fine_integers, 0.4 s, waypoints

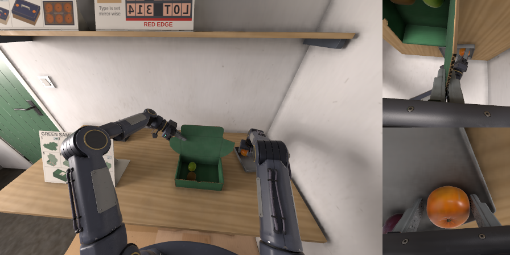R 695 -310 873, 29 -7 -96, 24 97 0, 72. L 581 104 1071, 0 -82 -58, 100 0 0, 3. Base. Camera 54 15 1557, 79 8 -61, 10 -100 0
69521,-30969,87256,3397,28249,-484,7218,58127,10359,107129,16422,16461,-8524,275,0,0,0

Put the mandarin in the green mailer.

69539,-30963,87269,3395,28231,-506,6617,58124,10352,107087,16424,16448,-8546,429,-5,-7,5
